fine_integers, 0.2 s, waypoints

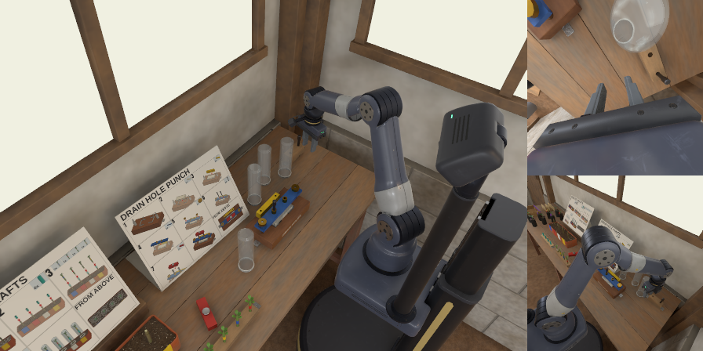R 512 -197 149, 0 1 -100, 97 -25 0, 36. Base. Camera -73 888 1267, 41 -55 -73, -79 -61 2
51240,-19714,14925,-24826,-19130,-118,3562,0,0,0

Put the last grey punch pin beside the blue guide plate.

55656,-23554,14343,-24973,-19111,-113,3563,3,-3,0
